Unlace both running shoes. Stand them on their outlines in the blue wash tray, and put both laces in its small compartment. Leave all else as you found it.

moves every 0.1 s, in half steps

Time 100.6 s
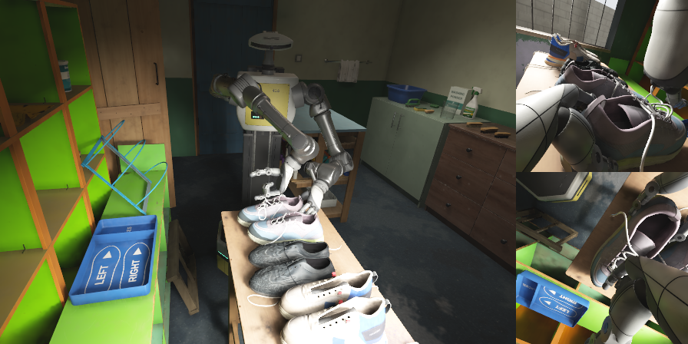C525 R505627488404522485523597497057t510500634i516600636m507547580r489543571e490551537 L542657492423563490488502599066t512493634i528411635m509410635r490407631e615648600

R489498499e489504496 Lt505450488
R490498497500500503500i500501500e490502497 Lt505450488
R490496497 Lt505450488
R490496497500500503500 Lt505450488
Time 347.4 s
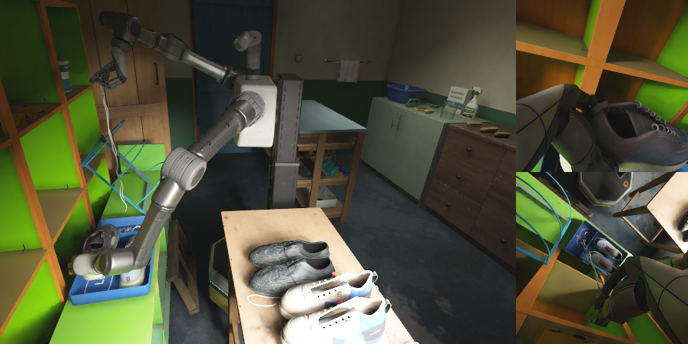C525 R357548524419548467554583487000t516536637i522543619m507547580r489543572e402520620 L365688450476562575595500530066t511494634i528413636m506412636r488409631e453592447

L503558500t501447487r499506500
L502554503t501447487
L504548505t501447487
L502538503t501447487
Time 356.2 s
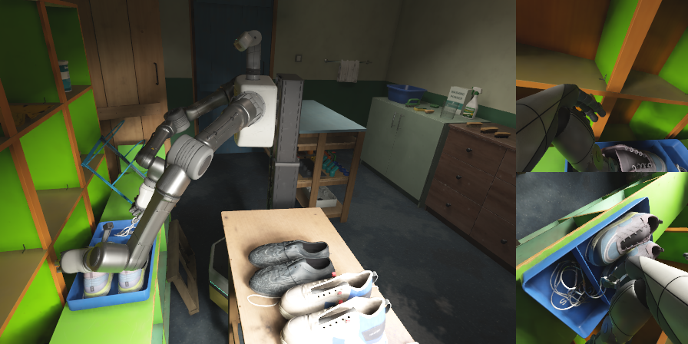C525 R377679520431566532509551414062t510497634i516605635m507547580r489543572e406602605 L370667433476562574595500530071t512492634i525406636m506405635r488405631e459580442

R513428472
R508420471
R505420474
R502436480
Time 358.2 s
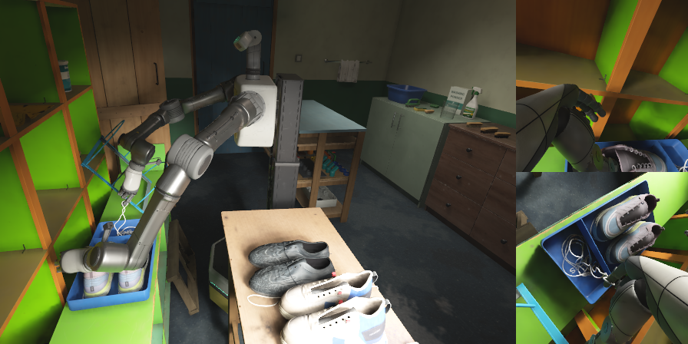C525 R361668534439568541511559420062t510497634i516605635m507547580r489543572e398593615 L370667433476562574595500530071t512492634i525406636m506405635r488405631e459580442

R485542497524508476500
R499544498518506484500
R510542503511502491500
R515538506505500496500
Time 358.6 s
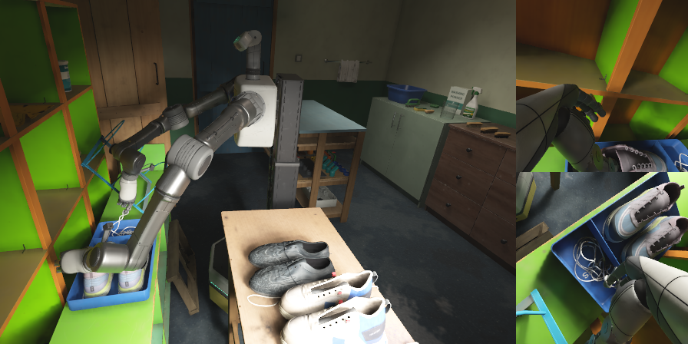C525 R361678534448568552516567427062t510497634i516605635m507547580r489543572e406597602 L370667433476562574595500530071t512492634i525406636m506405635r488405631e459580442

R518536506
R519532505
R516528505
R511516504
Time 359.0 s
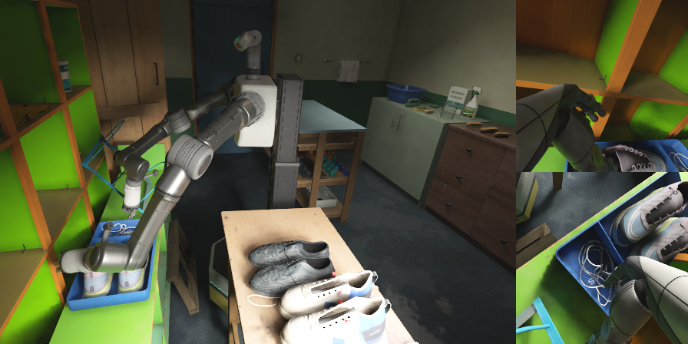C525 R364685535448568552516567427062t510497634i516605635m507547580r489543572e408601601 L370667433476562574595500530071t512492634i525406636m506405635r488405631e459580442

hold
hold
R502496503
R504494502
R506482498
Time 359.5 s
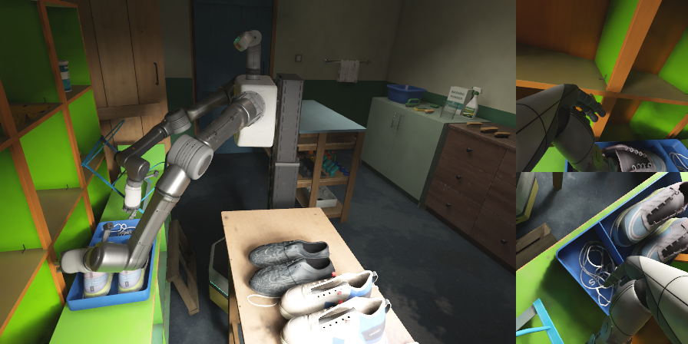C525 R364685535448568551516567427062t510497634i516605635m507547580r489543572e408601601 L370667433476562574595500530071t512492634i525406636m506405635r488405631e459580442

R508464494
R513444487
R519430482
R527418476497500502500
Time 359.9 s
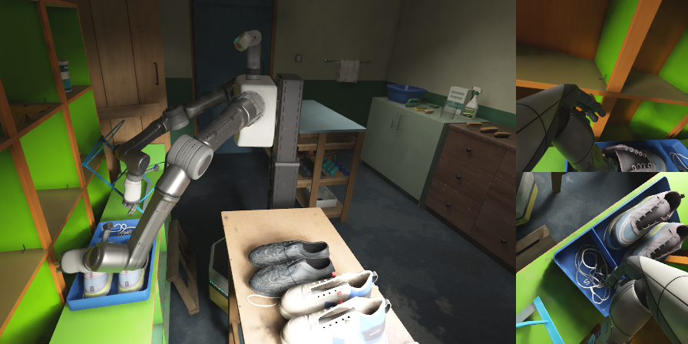C525 R366675532448568551516567427062t510497634i516605635m507547580r489543572e406596602 L370667433476562574595500530071t512492634i525406636m506405635r488405631e459580442

R535412470494500505500e485448494
R543416467487496513500e480436500
R549422465481494518500e481444505
R545432467478494520500
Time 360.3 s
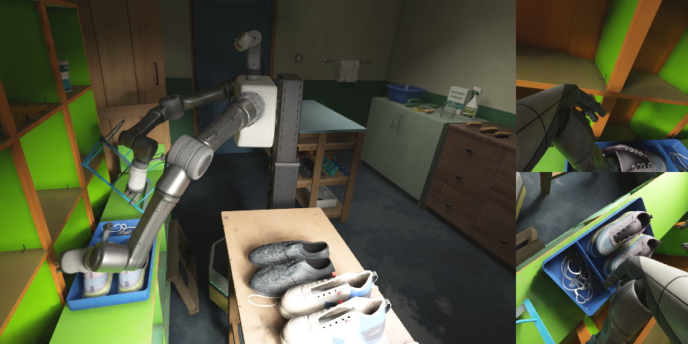C525 R374658524441568543513561422062t510497634i516605635m507547580r489543572e401584603 L370667433476562575595500530071t512492634i525406636m506405635r488405631e459580442

R541442471478494520500
R533454477484496515500
R525466486489496509500
R512482493494498505500
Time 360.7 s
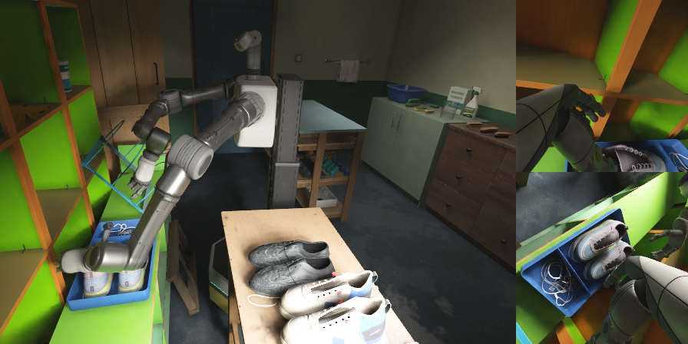C525 R381648519432566532509552415062t510497634i516605635m507547580r489543572e399579605 L370667433476562574595500530071t512492634i525406636m506405635r488405631e459580442

R504492499
hold
hold
hold
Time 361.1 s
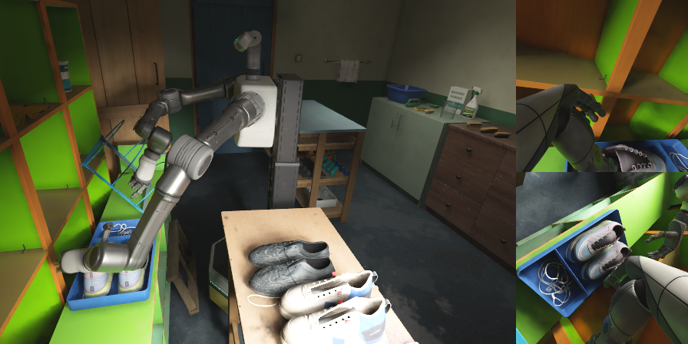C525 R381647518432566532509551414062t510497634i516605635m507547580r489543572e399578605 L370667433476562574595500530071t512492634i525406636m506405635r488405631e459580442

hold
hold
hold
hold
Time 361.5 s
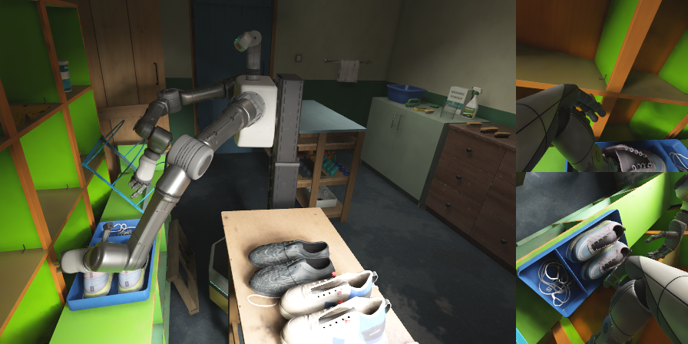C525 R381647518432566532509551414062t510497634i516605635m507547580r489543572e399578605 L370667433476562574595500530071t512492634i525406636m506405635r488405631e459580442

done
